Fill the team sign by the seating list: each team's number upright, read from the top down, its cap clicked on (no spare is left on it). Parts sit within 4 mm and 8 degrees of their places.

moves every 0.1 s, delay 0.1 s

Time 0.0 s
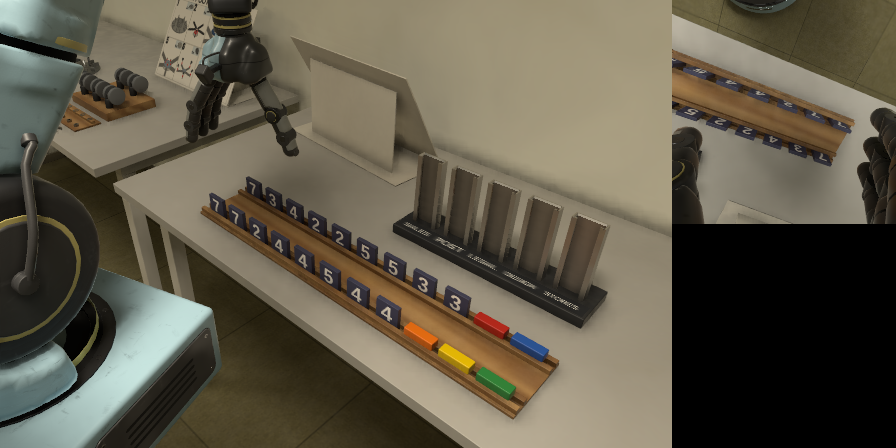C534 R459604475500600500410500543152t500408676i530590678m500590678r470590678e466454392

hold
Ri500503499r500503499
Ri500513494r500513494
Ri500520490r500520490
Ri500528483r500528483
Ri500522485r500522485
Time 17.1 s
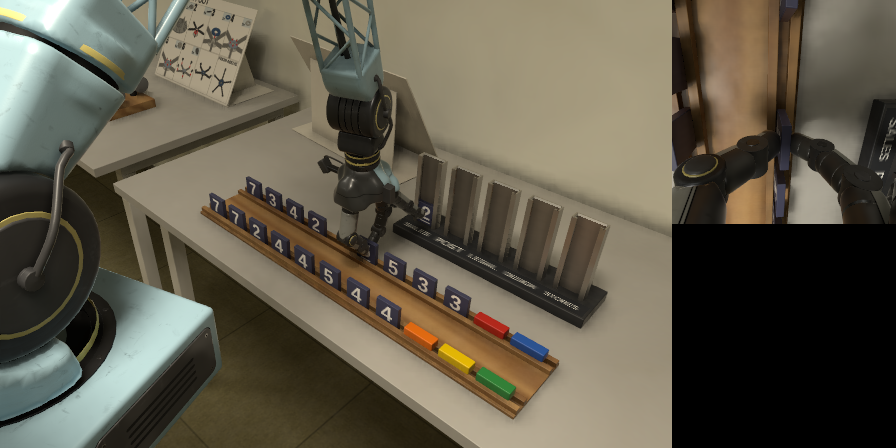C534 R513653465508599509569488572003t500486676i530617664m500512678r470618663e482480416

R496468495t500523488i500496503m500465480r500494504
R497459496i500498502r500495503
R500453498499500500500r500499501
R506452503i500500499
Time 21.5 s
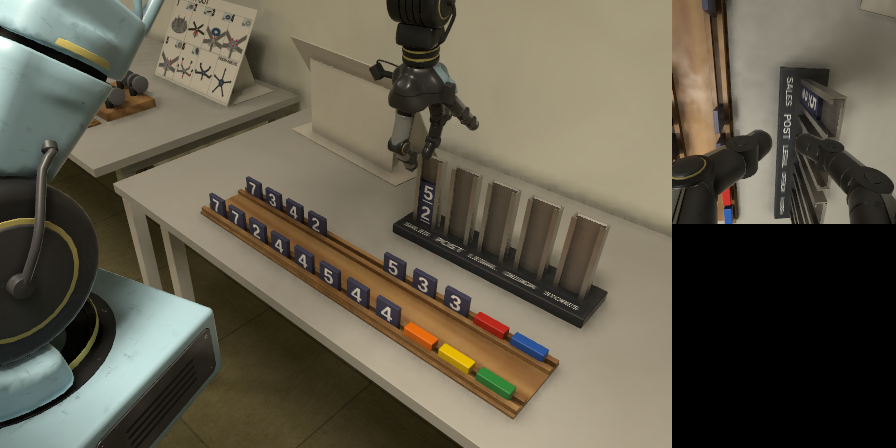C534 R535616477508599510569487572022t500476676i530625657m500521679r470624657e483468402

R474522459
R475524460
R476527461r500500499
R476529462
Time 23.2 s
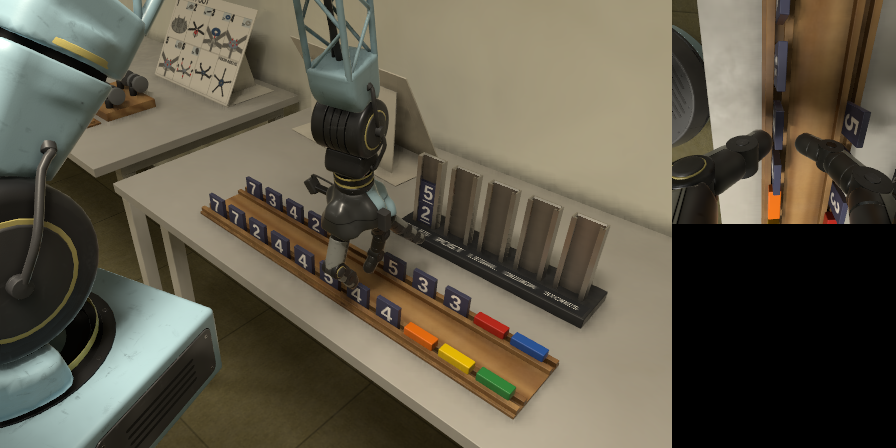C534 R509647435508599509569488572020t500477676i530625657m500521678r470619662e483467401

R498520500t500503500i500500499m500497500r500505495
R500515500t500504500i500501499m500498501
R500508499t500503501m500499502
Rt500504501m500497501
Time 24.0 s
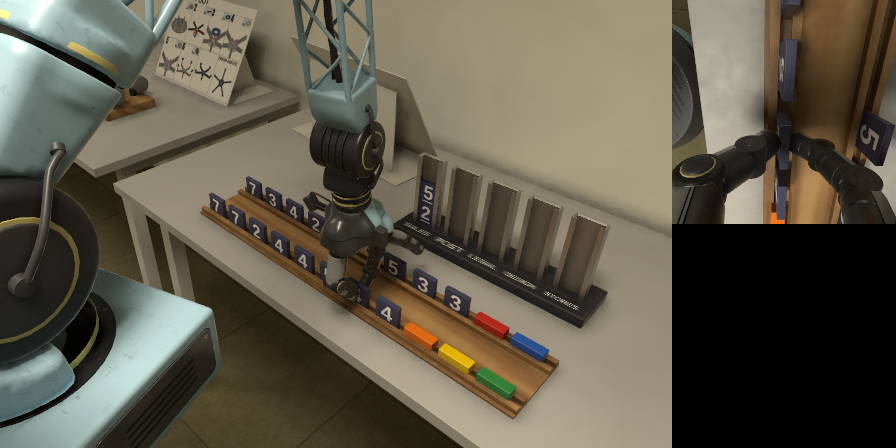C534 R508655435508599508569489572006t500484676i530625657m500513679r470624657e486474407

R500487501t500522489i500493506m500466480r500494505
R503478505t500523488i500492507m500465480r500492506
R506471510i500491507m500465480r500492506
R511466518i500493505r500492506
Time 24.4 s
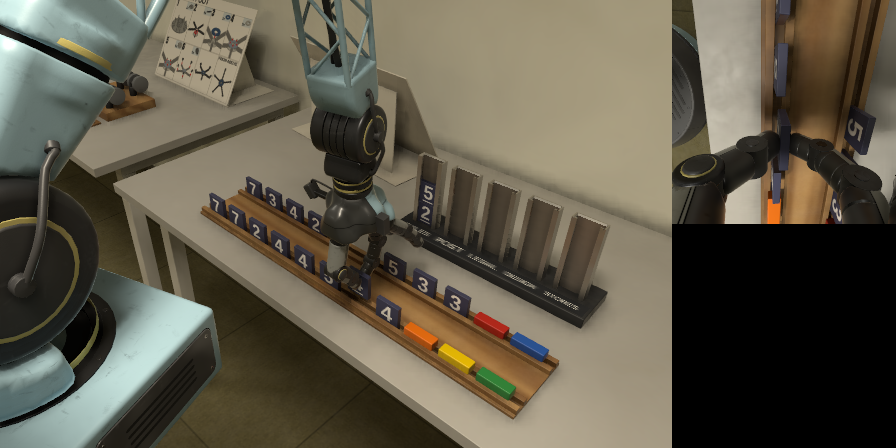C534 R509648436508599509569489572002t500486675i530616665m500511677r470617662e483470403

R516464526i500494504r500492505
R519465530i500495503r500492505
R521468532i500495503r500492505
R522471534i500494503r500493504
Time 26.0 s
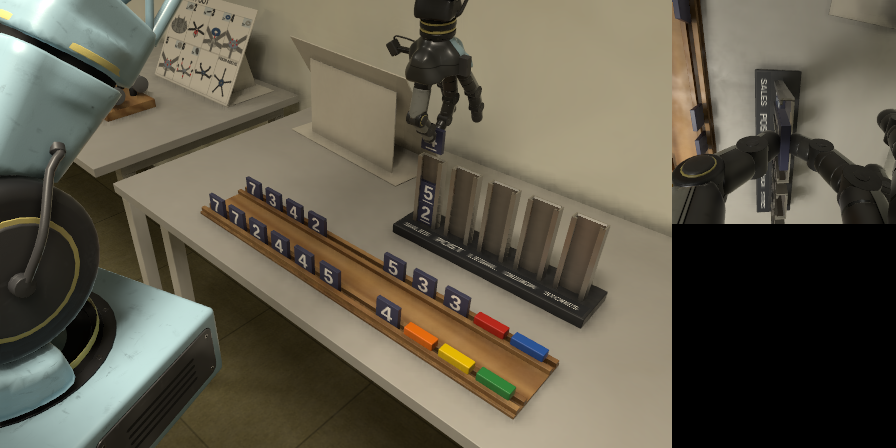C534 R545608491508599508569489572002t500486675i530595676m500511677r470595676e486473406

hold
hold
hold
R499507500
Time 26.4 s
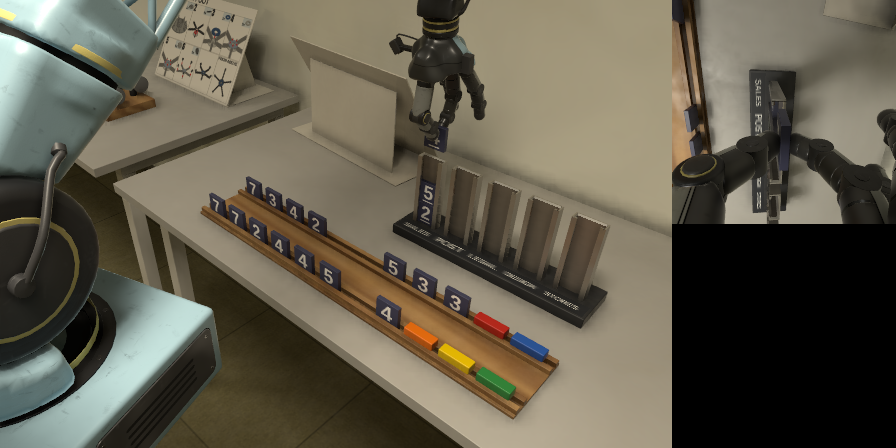C534 R546608493508599509569488572002t500486675i530595676m500511677r470595676e486475407

R499514500500499501500
R500517500
R501515499t500517492i500499500m500473486
R499516499t500506498i500499500m500490496
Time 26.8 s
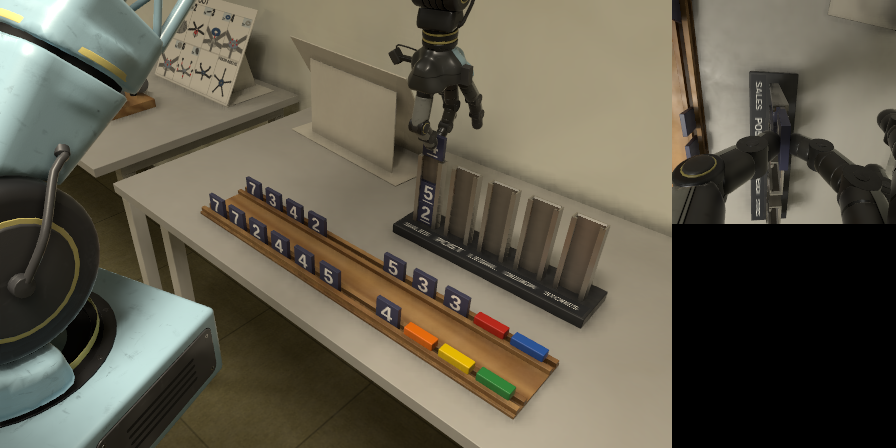C534 R546614493507599509568489572002t500486675i530595676m500511677r470595676e488477409

R499516500t500499500i500501500m500500501
R500511500i500501500m500501500
Rt500499499
Rm500500499
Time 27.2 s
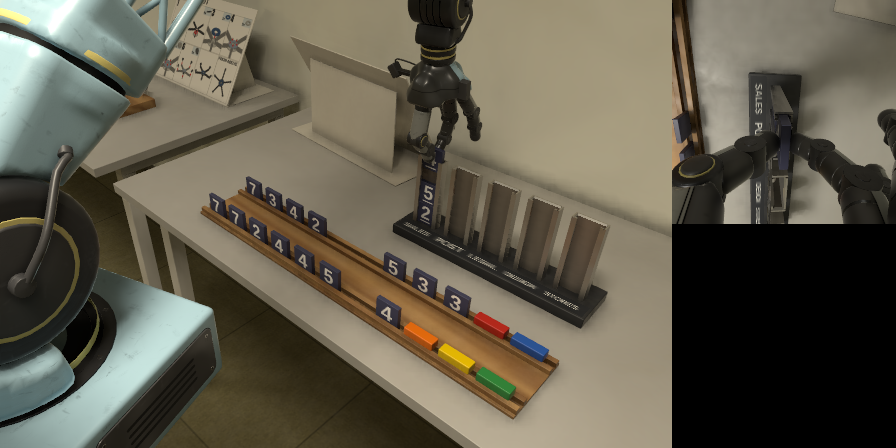C534 R545619493507599508568489572007t500484676i530596676m500514679r470595676e489480411

Rt500498499m500502499
Rt500493500i500509495m500507499r500510495
Rt500491501i500517491m500509500r500516491
Rt500494501i500517490m500506501r500517490
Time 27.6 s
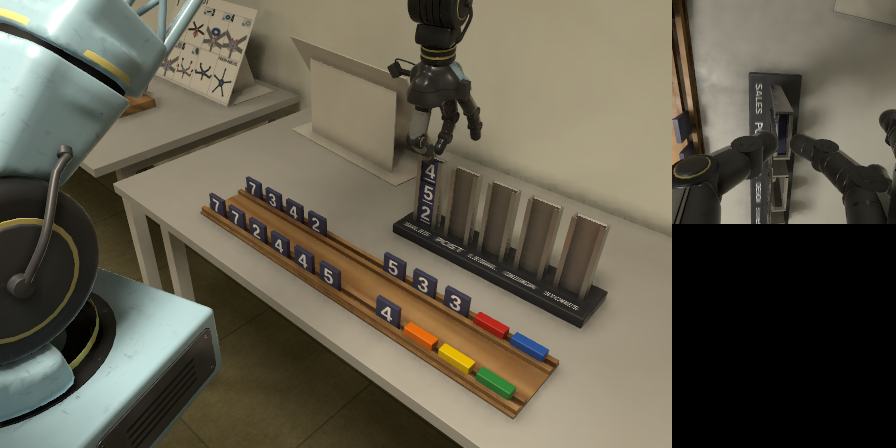C534 R545619493507599509568489572014t500480675i530600674m500518677r470600674e489479411

R500499500t500498501i500516489r500515490
R500494500t500496500i500512491m500504500r500512492
R500488498t500494500i500510492m500506500r500509494
R500485487i500506495m500505500r500507494
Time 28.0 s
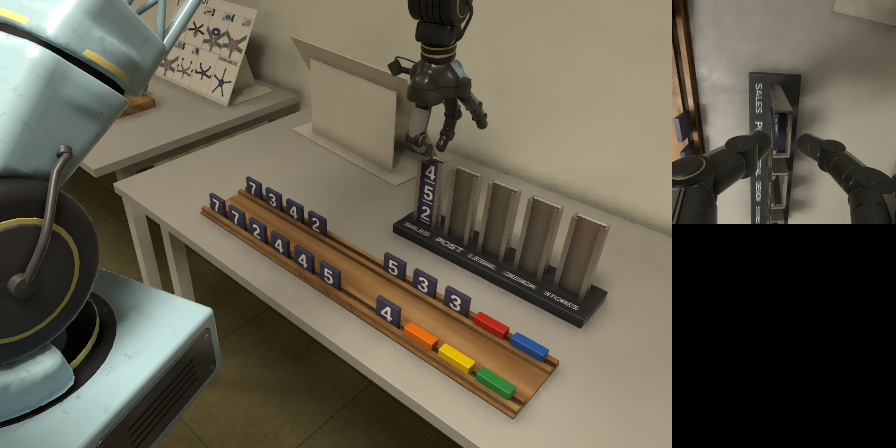C534 R545617493507599509568489572025t500475676i530620661m500523678r470619662e489479410

R501485474r500504496
R502492460i500504497
R502500451
R503507446i500502498
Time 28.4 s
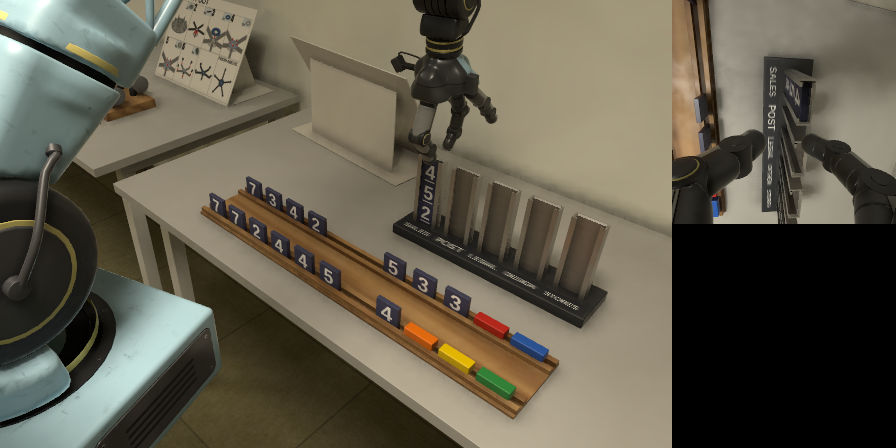C534 R546613479508599509568488572033t500470676i530623658m500527678r470624657e488472403

R503510446
R503513447
R504515448
R504517449
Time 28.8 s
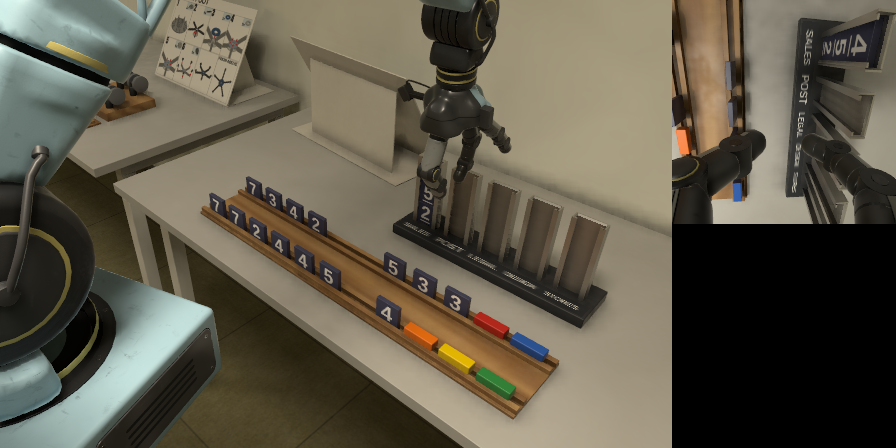C534 R547618456508599509568488572034t500470676i530625657m500527678r470624657e489465392

R505518449
R505519450
R505520450500501500500
R506522450
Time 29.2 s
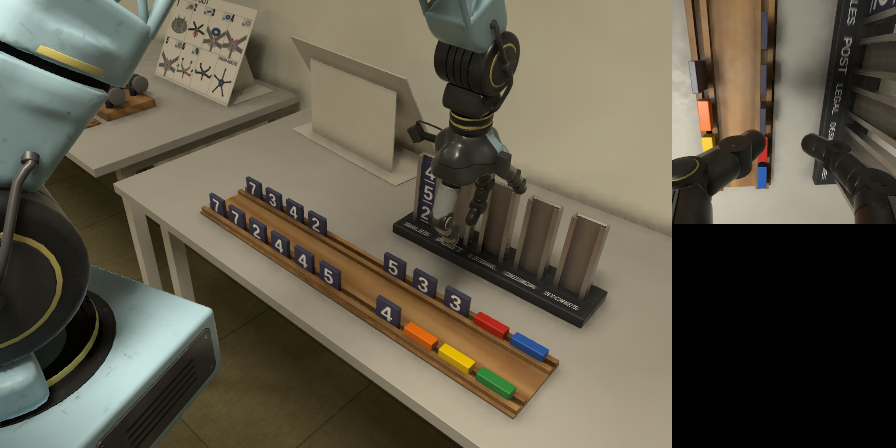C534 R550626434507599509568488572034t500470676i530625657m500527678r470624657e495463383

R507523451
R507524452499500500500
R507525452
R508525453
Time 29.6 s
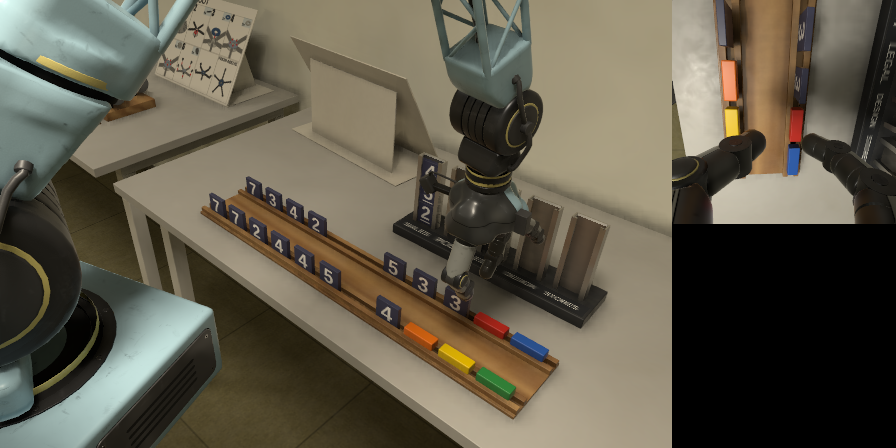C534 R553636413508599509568488572034t500470676i530625657m500527678r470624657e503465375

R508526454
R508525459
R507522465
R506516475
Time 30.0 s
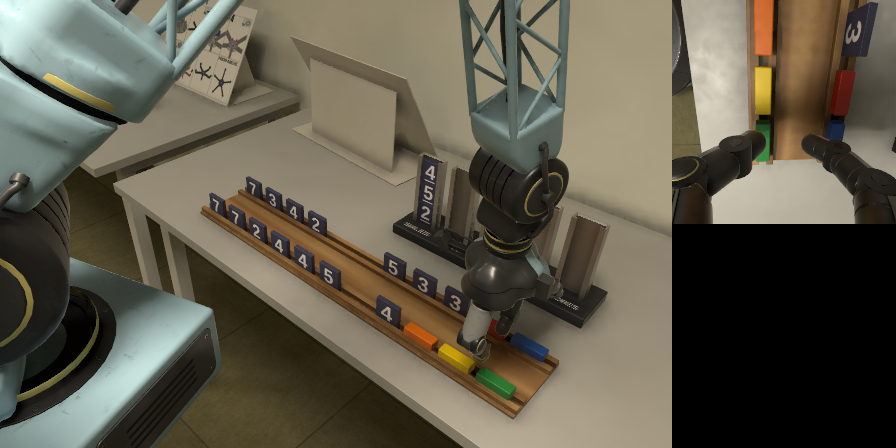C534 R556647394508599509569488572034t500470676i530625657m500527678r470624657e514470365

R504511483
R502506492
hold
hold
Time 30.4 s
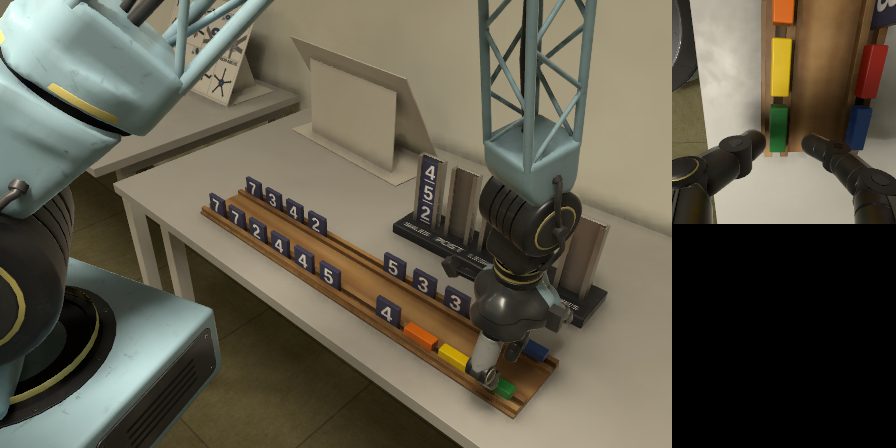C534 R558651388508599509569488572034t500470676i530625657m500527678r470624657e520474361

hold
R499508499m500499500
R499517499t500505499i500498502m500492498r500498502
R500519499t500501500i500499500m500498500r500501500
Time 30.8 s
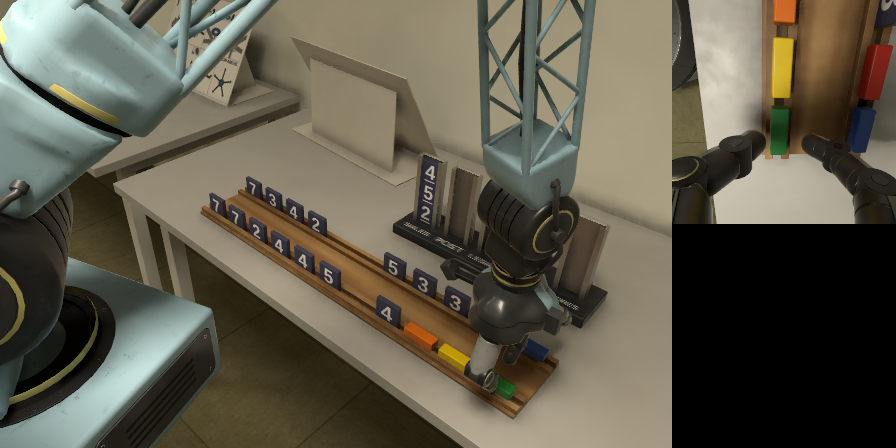C534 R557654388508599509569488572033t500470676i530625657m500527678r470624657e520475361

R501515500t500504500i500500499m500497500
R500508500t500506501i500501499m500496501
Rt500510500
Rt500500501m500495500
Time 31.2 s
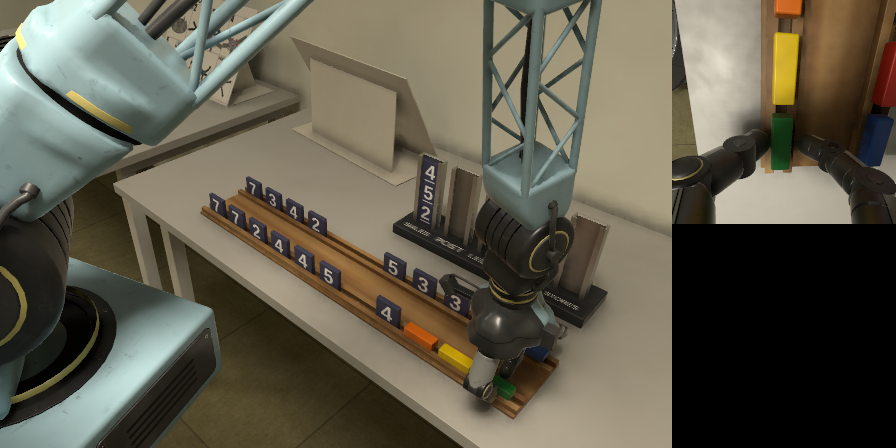C534 R558659388508599509569489572024t500475676i530625656m500522678r470625656e524480363

R500500500t500498500m500495500
Rt500507498i500499501m500492497r500499501
Ri500496504r500497503
R500500500i500494505r500496503
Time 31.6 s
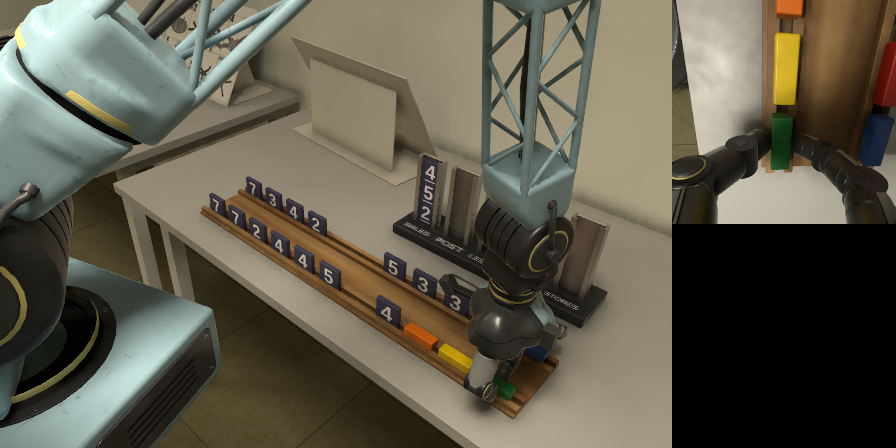C534 R558659388508599509569489572016t500476676i530624657m500515677r470625657e524479363

R501495500t500507498m500495498r500496503
R501489501t500507498m500493498r500497502
R499480505t500507498i500496503m500491497r500494505
R498472511t500508497i500495503m500489496r500494505
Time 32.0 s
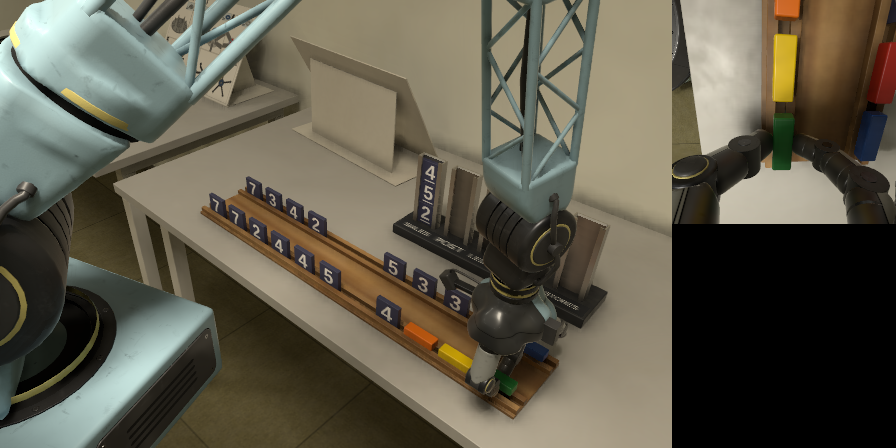C534 R558656388508599509569488572015t500479676i530618662m500517677r470620661e523478362

R496467521t500508497i500495504m500488495r500494505
R495465531t500509497i500496503m500487495r500496503
R494467538t500510497i500497502m500486495
R494470541t500511496i500497502m500485494r500498501
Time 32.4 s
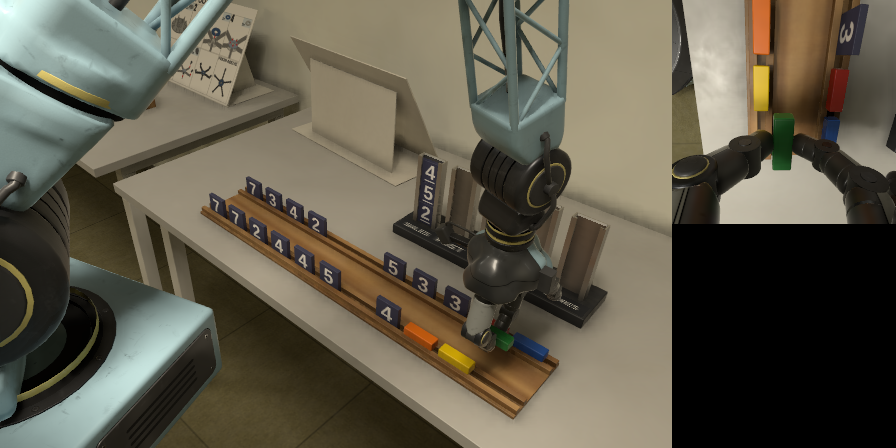C534 R556641399508599509569488572014t500479676i530613666m500516677r470613666e513468365

R494473542i500497502m500484494r500498501
R493475543t500512496m500482493r500497502
R494476545
R494479546t500513495i500497502m500480492r500496502
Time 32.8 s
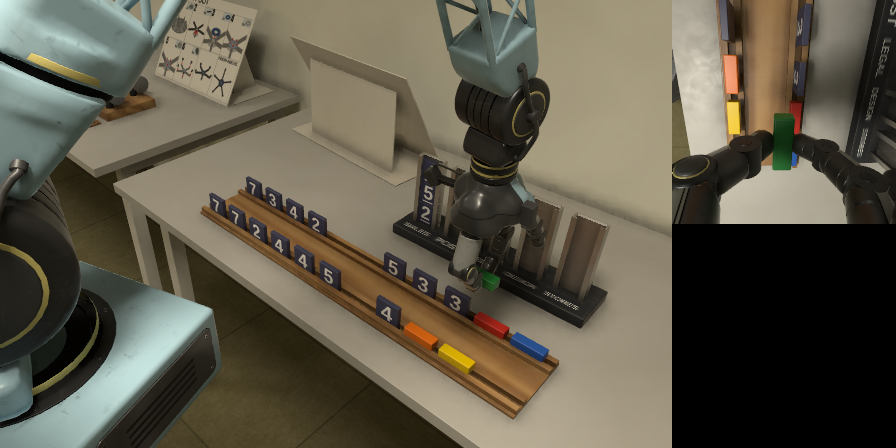C534 R553630417508599509569488572013t500479676i530610668m500516677r470611668e501463373

R494480547
R494481547t500515494i500497502m500478490r500497502
R494483547
R494485548t500516493i500497502m500476489r500497502
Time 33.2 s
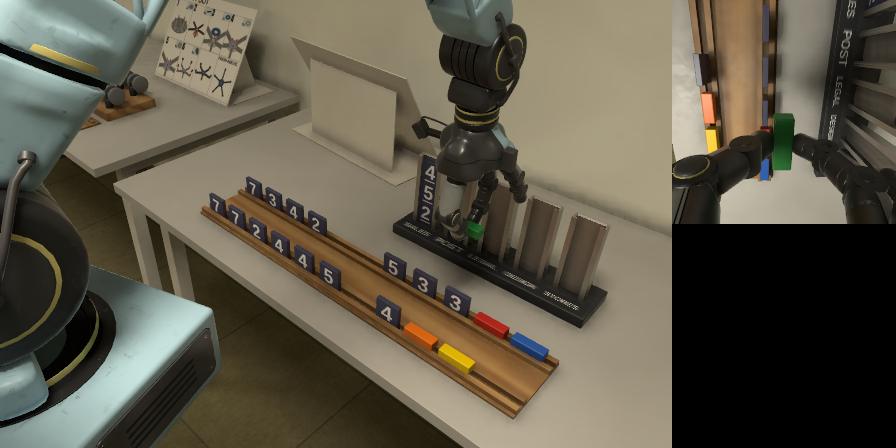C534 R550621437508599508569489572013t500479676i530607670m500516677r470607670e494461381

R494486549
R495487549t500518493i500497502m500474488r500497502
R496490549
R496492550t500519492i500498501m500472486r500497501
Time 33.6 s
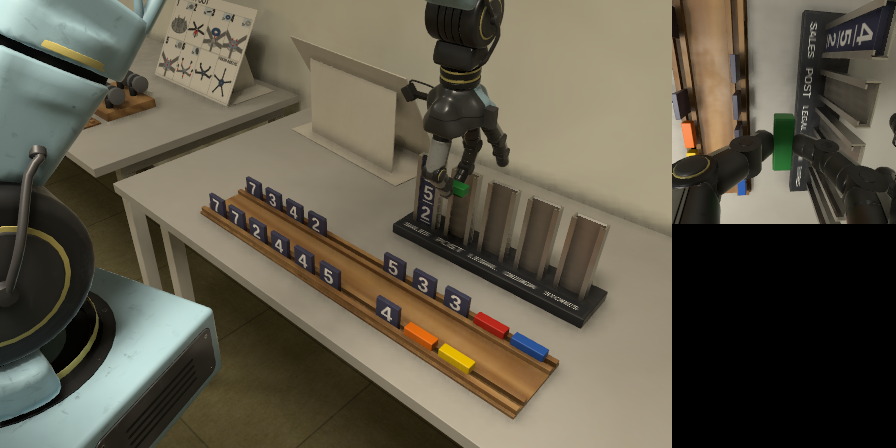C534 R548615459508599508569489572013t500480676i530604672m500516677r470604672e489464391

R496494550
R496496550t500520491i500498501m500470485r500497501
R497499547t500521491i500497501m500469484r500498501
R498501541m500468484r500497502e502517519
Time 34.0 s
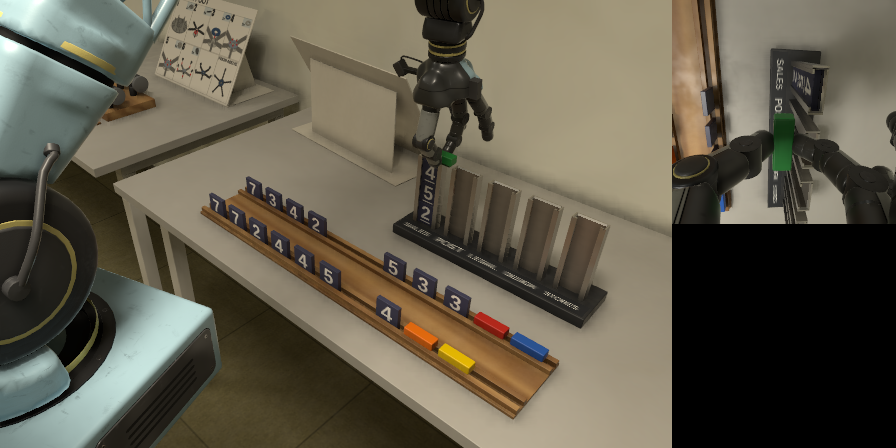C534 R546613480508599508569489572013t500480675i530602673m500516677r470601673e487470401

R499502530t500522490i500496502m500467483r500497502
R500502521
R500501512t500523489i500496502m500466481r500497501
hold
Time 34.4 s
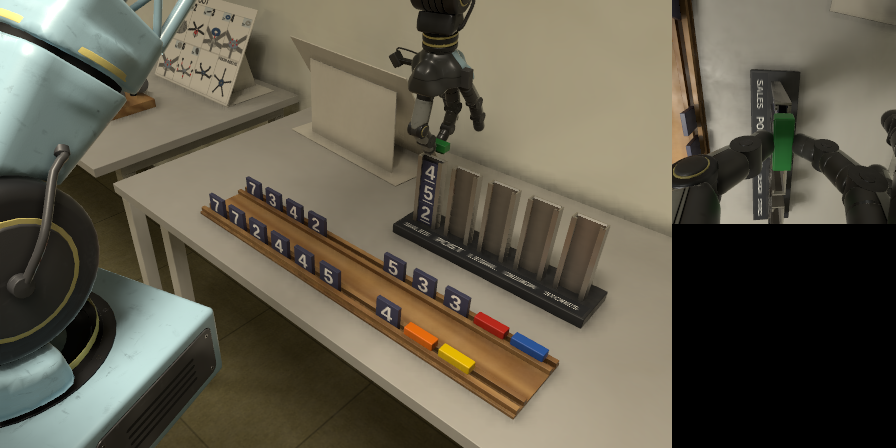C534 R546614493508599508569489572012t500480675i530598675m500516677r470598675e488477409

hold
hold
Ri500499500m500466482r500499501
R500503500
R501509500499499501500
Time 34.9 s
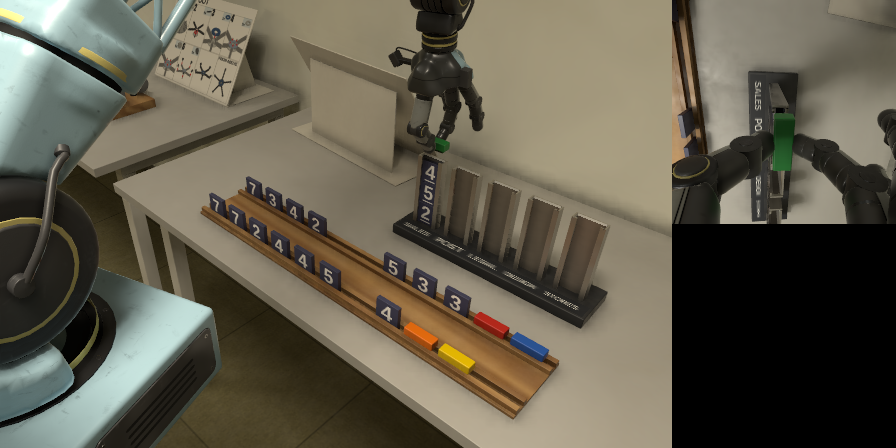C534 R546614493508599509569488572012t500480675i530595676m500516677r470596676e488477409

R501514500498499502500
R501513500
R500509500
R499507500
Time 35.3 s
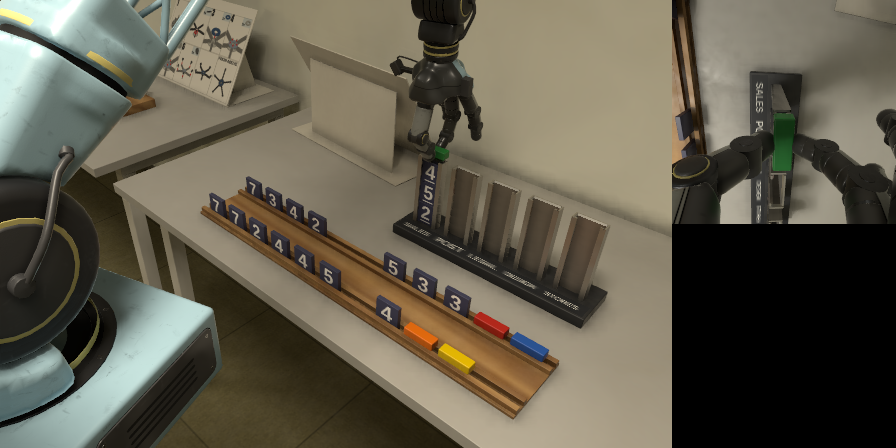C534 R546619493506600507568491573012t500480675i530595676m500516677r470595676e490481411

R500507500
R500508500
R500509500
R501509500
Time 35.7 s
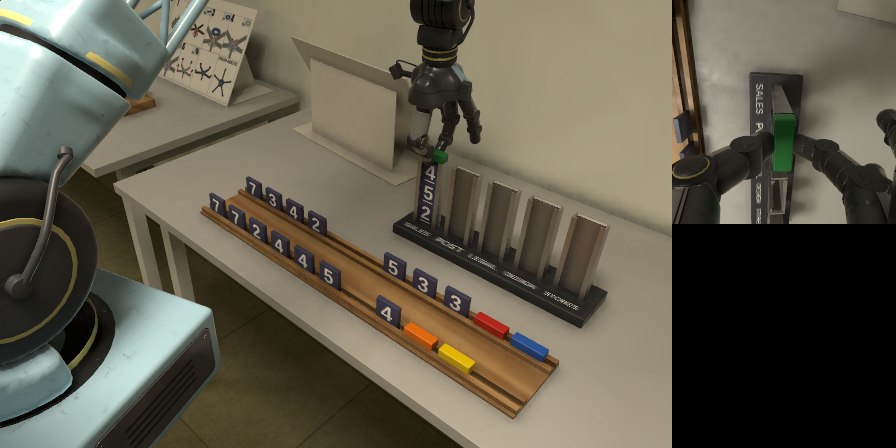C534 R546620493506600507568491573012t500481675i530595676m500516677r470595676e490481412

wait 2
R500502500
R500497500
R500497500
hold
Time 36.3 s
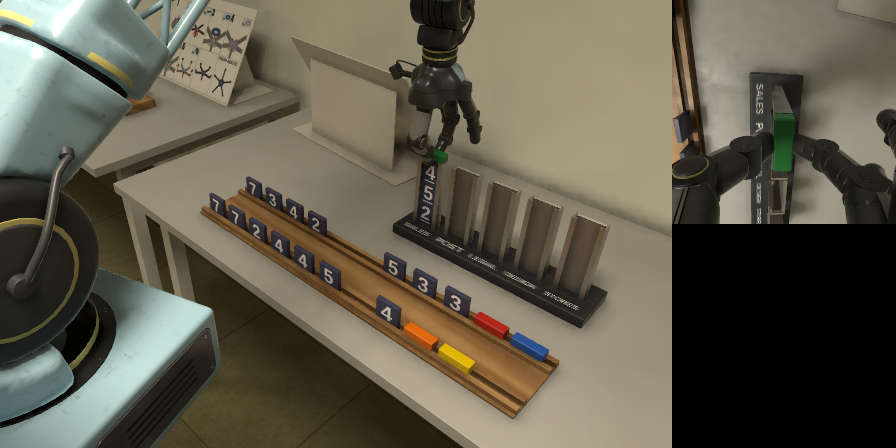C534 R546620493506600507568491573012t500480675i530595676m500516677r470595676e490481411

hold
Rt500512496m500482493
Rt500501500m500499500
Rt500499500m500501500
hold
Rt500500499m500500499
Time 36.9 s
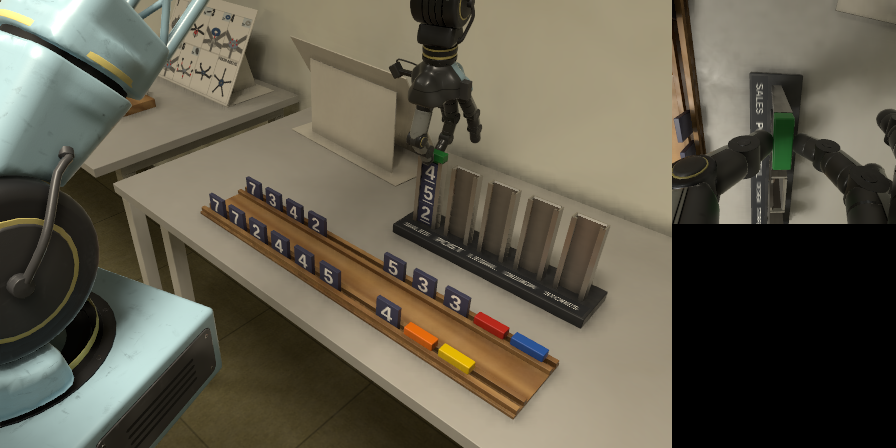C534 R546619493506600507568491572017t500478676i530595676m500518678r470595676e490481411

Rt500500499m500500499
Rt500496499i500502499m500504499r500502499
Rt500491500i500514493m500510500r500516492
Ri500520489m500509501r500520488
Rt500496501r500520486
Ri500515489r500511491
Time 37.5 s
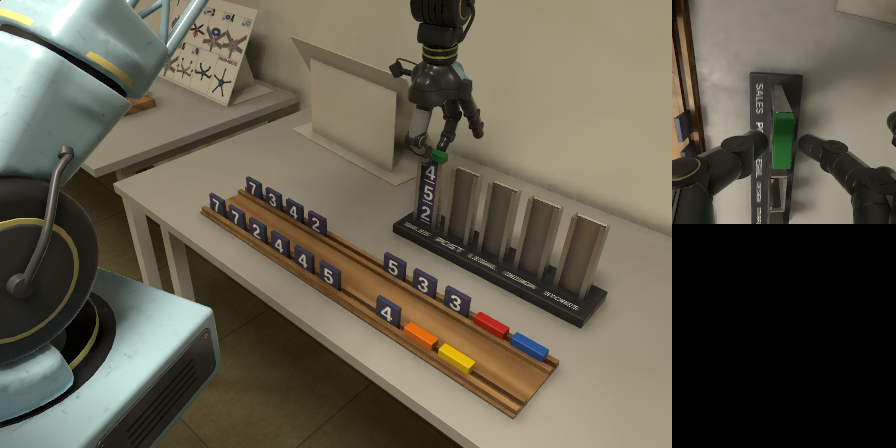C534 R546619493506600507568491572031t500471675i530607670m500525677r470609669e490481411

Ri500511491r500510492
Ri500509493
Ri500505496r500506495
Rr500505496
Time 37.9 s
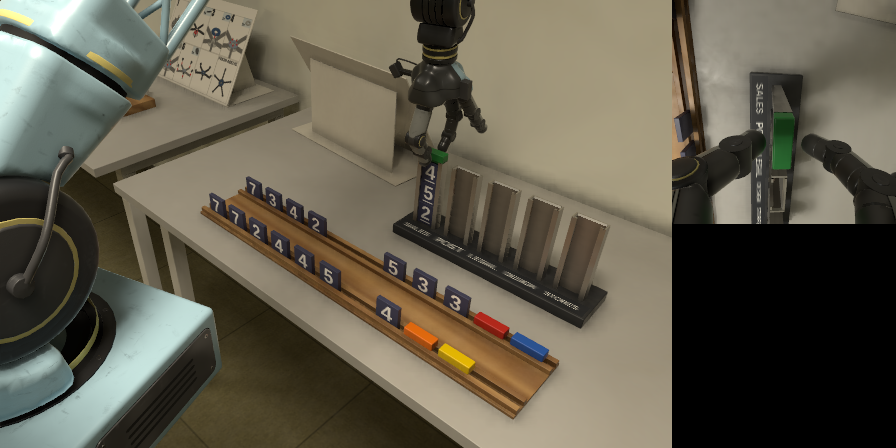C534 R546619493506600507568491572034t500470676i530623659m500527678r470617664e490481411

Rr500505496
R500497500i500502498
R500492500r500505496
R495486500
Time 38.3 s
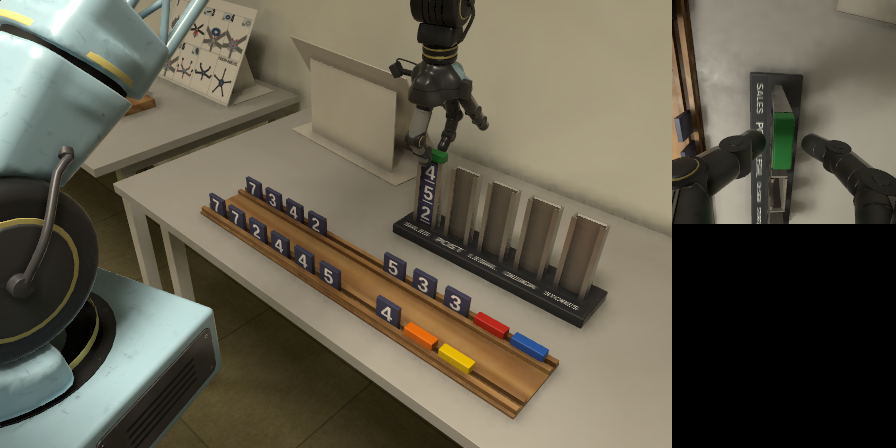C534 R546619493506600507568491573034t500470676i530622659m500527678r470621660e490481411

R484483500
R471486500t500504500i500502498m500497500
R458495500t500505500m500496500
R452504501500500499500t500505500m500496500
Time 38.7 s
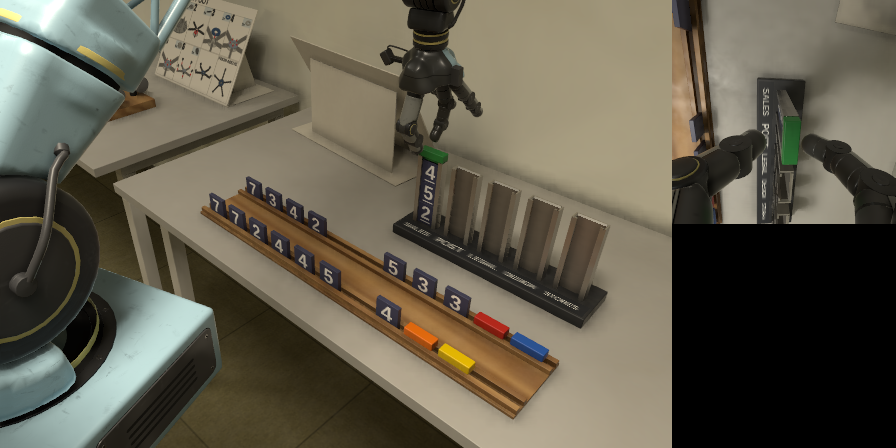C534 R539613493506600507568491572033t500471676i530623659m500527678r470624657e485475409

R450510501t500501500m500499500
R451512500501500500500t500507498i500501499m500490497r500498502
R452515500t500501500i500503497m500499500r500500499
R453516500500500500500t500503499i500503497m500497499r500499500
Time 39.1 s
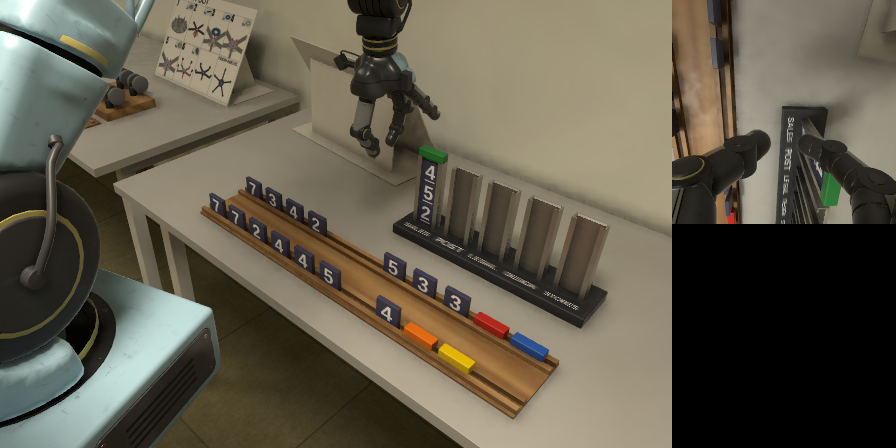C534 R518616493507599508568489572024t500475676i530622660m500522677r470624657e474470410

R452517501t500508498i500500499m500490497r500497502
R453517500t500499500i500505496m500501501r500503497
R453518500t500498501i500503497r500503497
R453519500500500500500i500503497r500503497
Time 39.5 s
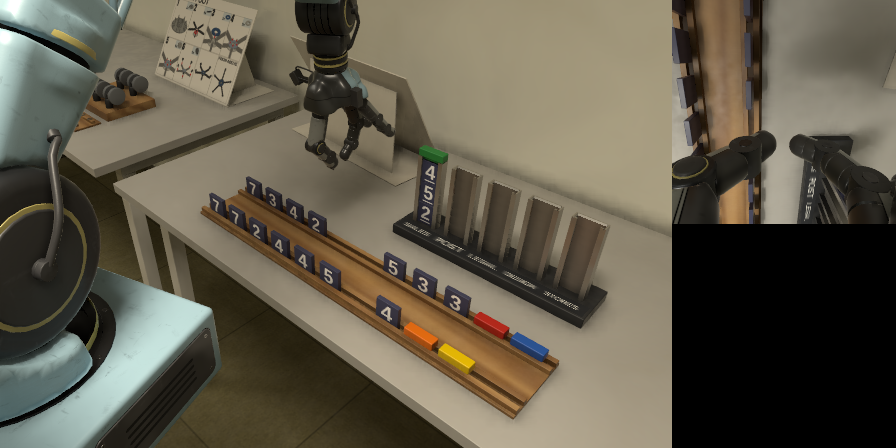C534 R497624493507599508568489572011t500481674i530619662m500515675r470618663e464470414

R453520500i500505496r500503497
R454520500i500503497r500504497
R454520500501500500500t500499500
R454521500i500505496
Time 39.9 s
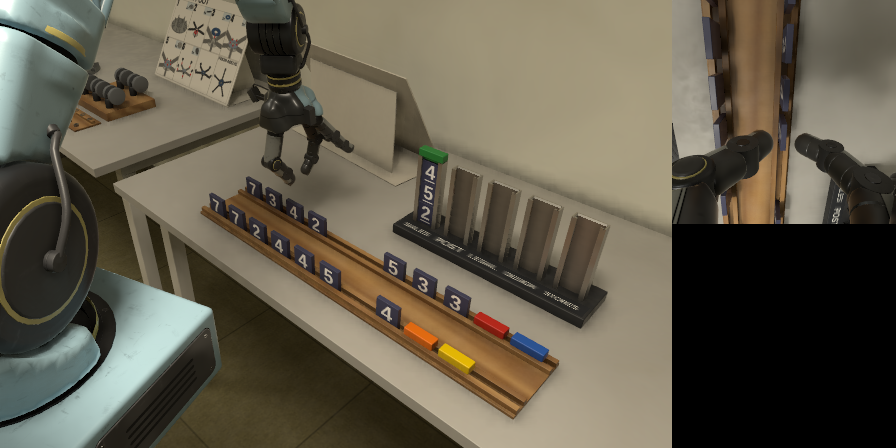C534 R477632493508599508568489572020t500477676i530620661m500521678r470616664e452472420

R454520501i500505496r500505496
R457520501r500505496
R462518500i500504497
R469514500500500500500
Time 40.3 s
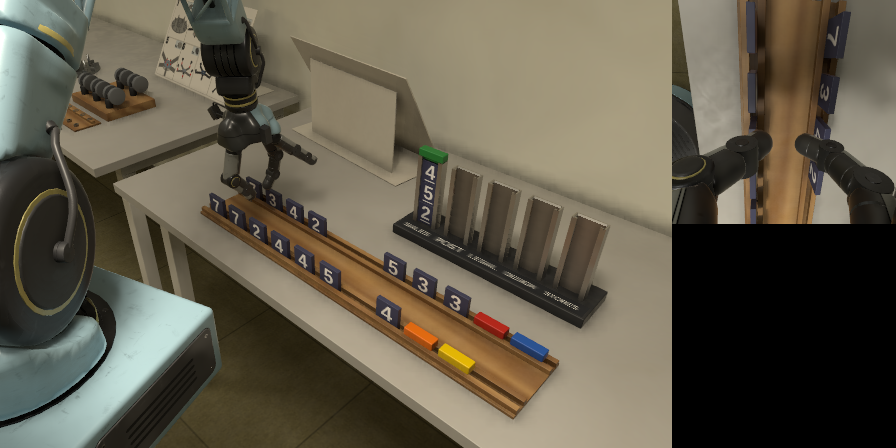C534 R457641493508599509568488572021t500477676i530623659m500521678r470622659e440476425

R478510500r500502498
R487506500
hold
Rr500503497
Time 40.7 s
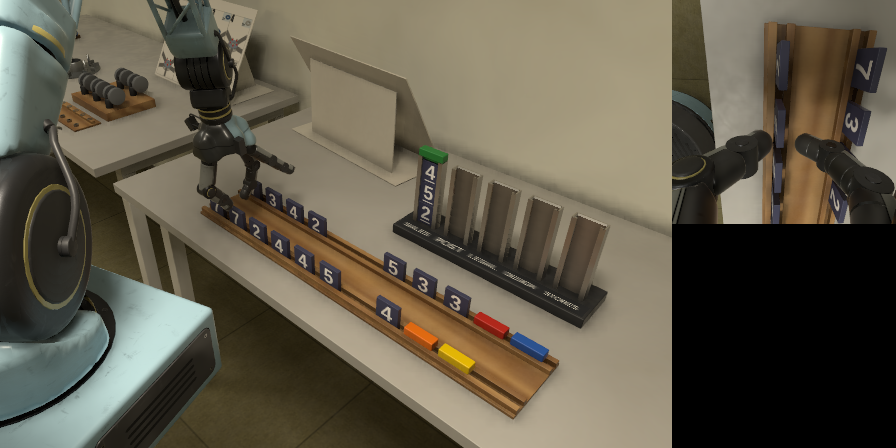C534 R447646493508599509568488572021t500477676i530624658m500521678r470623659e433478428

hold
R500500500
R500506500r500502498
R500515501t500505499i500499500m500493498r500501499
